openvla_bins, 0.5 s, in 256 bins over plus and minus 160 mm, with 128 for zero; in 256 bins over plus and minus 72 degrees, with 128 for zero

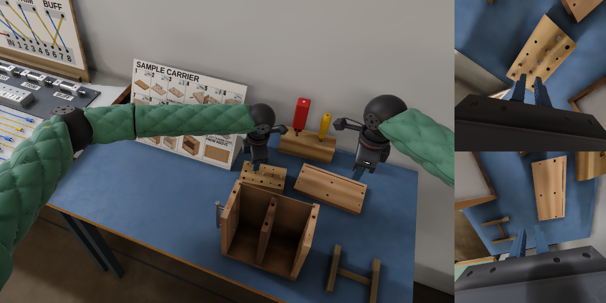R 345 55 871, 1 65 76, 38 -71 60, 18. L 92 42 1083, 0 65 76, 14 76 -64, 18. Base. Camera 931, 0 -65 -76

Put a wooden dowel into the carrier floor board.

128 128 128 128 128 128 42 129 144 147 128 128 128 41 128 128 128
